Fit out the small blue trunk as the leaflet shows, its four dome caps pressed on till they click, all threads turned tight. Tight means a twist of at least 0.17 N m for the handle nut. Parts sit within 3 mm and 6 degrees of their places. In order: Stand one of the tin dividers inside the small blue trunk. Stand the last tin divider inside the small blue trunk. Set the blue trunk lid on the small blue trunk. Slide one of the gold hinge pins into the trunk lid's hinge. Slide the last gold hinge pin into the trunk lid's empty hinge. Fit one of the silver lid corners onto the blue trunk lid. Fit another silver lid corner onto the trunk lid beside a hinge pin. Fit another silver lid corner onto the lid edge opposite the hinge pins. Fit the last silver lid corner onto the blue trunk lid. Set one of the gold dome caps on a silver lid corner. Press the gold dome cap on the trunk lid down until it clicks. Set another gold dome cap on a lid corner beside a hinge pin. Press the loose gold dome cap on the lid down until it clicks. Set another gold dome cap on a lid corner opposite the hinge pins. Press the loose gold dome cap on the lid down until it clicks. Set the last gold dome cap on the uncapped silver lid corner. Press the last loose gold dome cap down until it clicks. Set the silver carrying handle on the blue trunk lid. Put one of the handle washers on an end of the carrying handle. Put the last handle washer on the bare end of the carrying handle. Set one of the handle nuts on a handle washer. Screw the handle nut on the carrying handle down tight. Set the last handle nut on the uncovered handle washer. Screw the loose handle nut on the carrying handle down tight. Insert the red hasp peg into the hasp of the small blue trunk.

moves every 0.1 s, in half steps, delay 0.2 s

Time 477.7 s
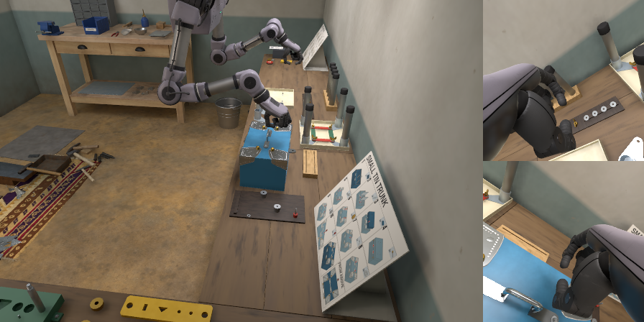C533 R536651548504600499598496478007t515531608i522562609m505543574r489540566l473538559e434625568 L564641700505600500400505504011t516472608i522435610m505457574r489460566l473462559e464627704

R521482517 L484518488
hold
L500500500
hold
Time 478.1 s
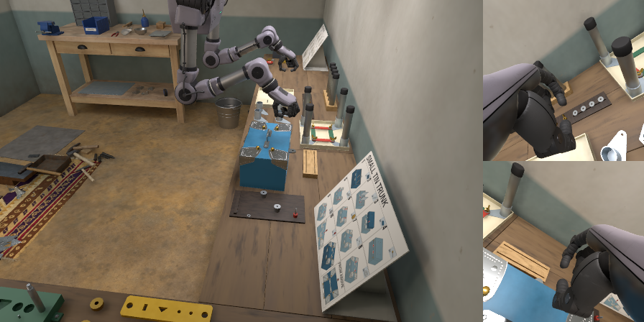C533 R541646553505600499598495478007t515531608i522562609m505543574r489540566l473538559e442627577 L560646697505600500400505504011t516472608i522435610m505457574r489460566l473462559e458627697

hold
hold
B500499500
B499495500
B499489500
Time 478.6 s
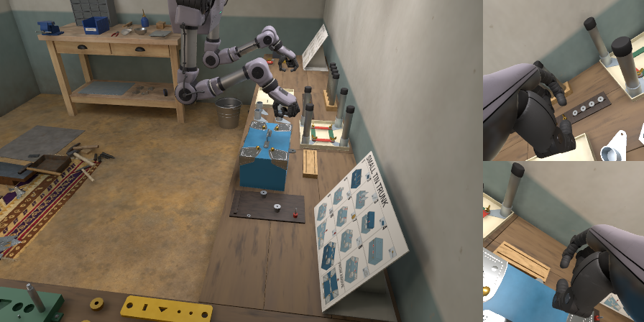C533 R541646553505600499598495478007t515531608i522562609m505543574r489540566l473538559e442627577 L560646696505600500400505504011t516472608i522435610m505457574r489460566l473462559e458627697

B498483500
B497477500
B496471500
B496467500
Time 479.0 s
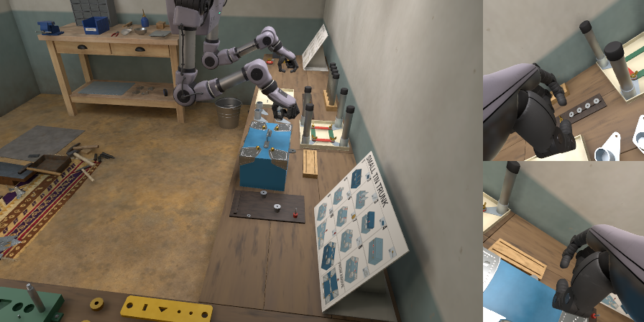C533 R539646546505600499598495478007t515531608i522562609m505543574r489540566l473538559e440627571 L558646690505600500400505504011t516472608i522435610m505457574r489460566l473462559e457627690

B495462500
B495457499
B494452499
L500500498 B493448500
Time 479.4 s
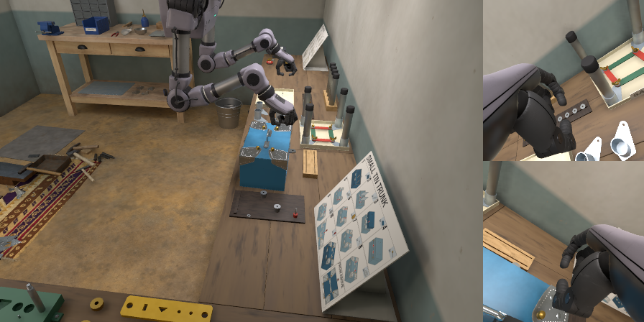C533 R535646530505600499597495478007t515531608i522562609m505543574r489540566l473538559e436627555 L554646674505600500400505504011t516472608i522435610m505457574r489460566l473462559e452627674

B493444500
B493440500
B492436500
B491435500
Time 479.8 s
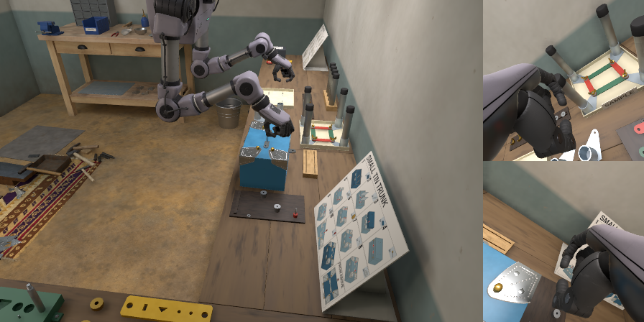C533 R529646506505600499597495478007t515531608i522562609m505543574r489540566l473538559e430627531 L548646650505600500400505504011t516472608i522435610m505457574r489460566l473462559e446627650

B491432499
B492431499
B492429500
B491428500
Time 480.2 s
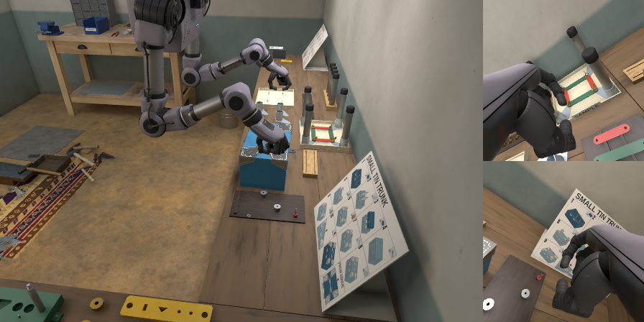C533 R521646477505600499597495478007t515531608i522562609m505543574r489540566l473538559e422627502 L540646621505600500400505504011t516472608i522435610m505457574r489460566l473462559e439627621

B490427500
B491428499
B491427499
B491429500
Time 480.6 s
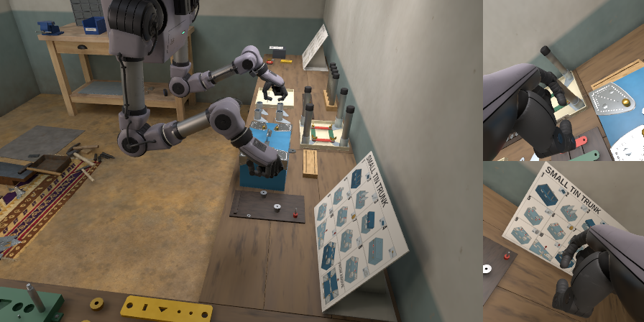C533 R512646446505600499597495478007t515531608i522562609m505543574r489540566l473538559e414627471 L532646590505600500400505504011t516472608i522435610m505457574r489460566l473462559e430627590

B491431500
B491431500
B492434499
B492436500
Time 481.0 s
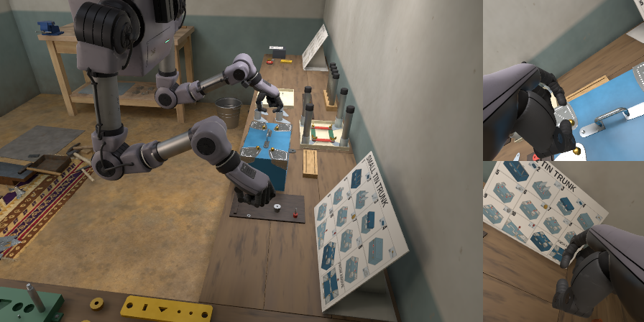C533 R504646416505600499597495478007t515531608i522562609m505543574r489540566l473538559e406627441 L524646559505600500400505504011t516472608i522435610m505457574r489460566l473462559e422627561

B492439500
B493443500
B493447499
B494451499
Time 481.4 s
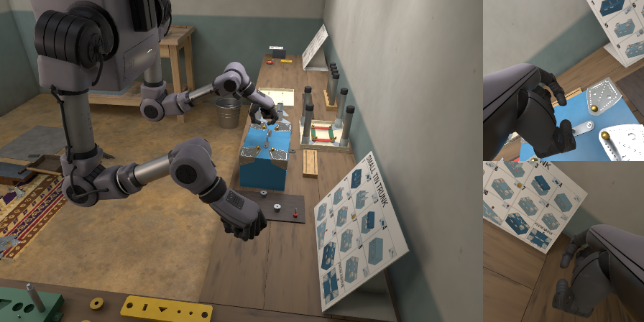C533 R497646389505600499597495478007t515531608i522562609m505543574r489540566l473538559e399627415 L517646533505600500400505504011t516472608i522435610m505457574r489460566l473462559e415627534

B495456500
B495461500
B495465500
B496471500
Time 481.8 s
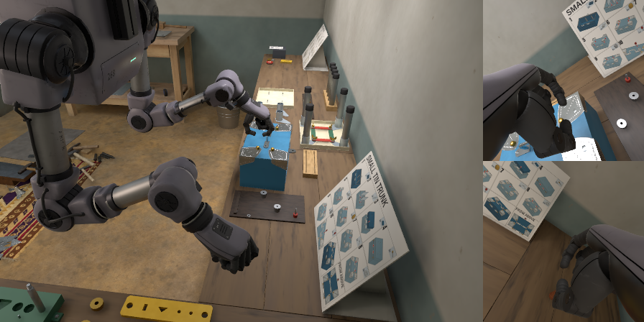C533 R492646370505600499597495478007t515531608i522562609m505543574r489540566l473538559e393627395 L512646514505600500400505505011t516472608i522435610m505457574r489460566l473462559e410627515

B497475500
B498481500
B499487500
B499494500
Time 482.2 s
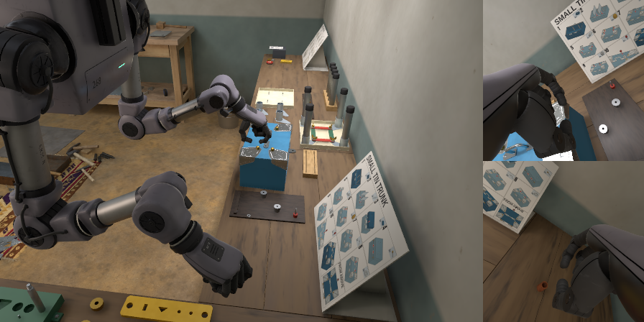C533 R489646359505600499597495478007t515531608i522562609m505543574r489540566l473538559e390627384 L509646503505600500400505505011t516472608i522435610m505457574r489460566l473462559e407627504

hold
hold
hold
hold
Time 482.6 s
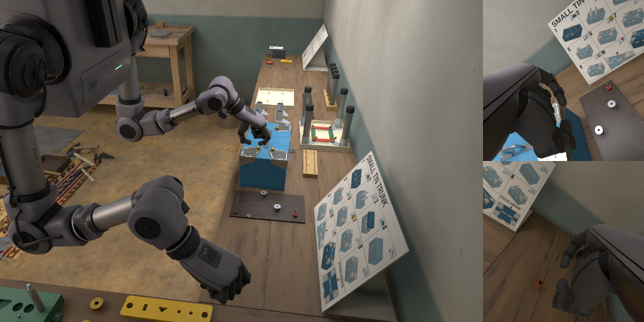C533 R489646358505600499597495478007t515531608i522562609m505543574r489540566l473538559e390627383 L509646501505600500400505505011t516472608i522435610m505457574r489460566l473462559e407627503

hold
L498522488500510500500
L496546474500524502500
L494570460500536502500
